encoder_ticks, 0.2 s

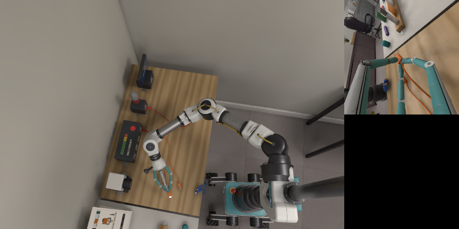R joints 69 40 -84 70 -48 74 -97, 540 -22 71, -31 75 -58, 22 -54 -81, 10, tips 0 -18 199, 7 3 200, -8 3 200. Torso joints 314. Camera 454 59 1619, 5 -32 -95, -100 -4 -4
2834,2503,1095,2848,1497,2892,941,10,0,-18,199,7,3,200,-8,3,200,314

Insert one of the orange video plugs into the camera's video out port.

2830,2512,1097,2862,1496,2875,952,0,0,-18,200,0,2,198,0,1,197,314
